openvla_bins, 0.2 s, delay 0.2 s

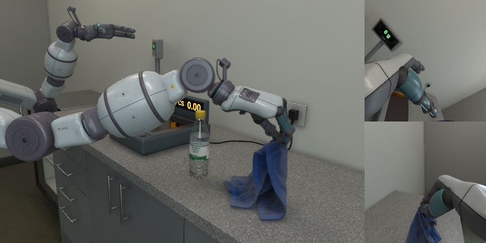R 243 34 768, 52 71 47, 67 0 -74, 0, tips 21 48 153, 30 64 155, 6 62 152. L -275 -381 1328, 70 30 -65, -71 18 -68, 119, tips 21 13 152, 30 -130 154, 6 -130 154. Camera 446, 2 -96 -27

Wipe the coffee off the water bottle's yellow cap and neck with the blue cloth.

130 161 137 128 128 128 0 128 128 128 128 128 128 128 128 128 128 128 128 128 128 128 255 128 128 128 128 128 128 128 128 128
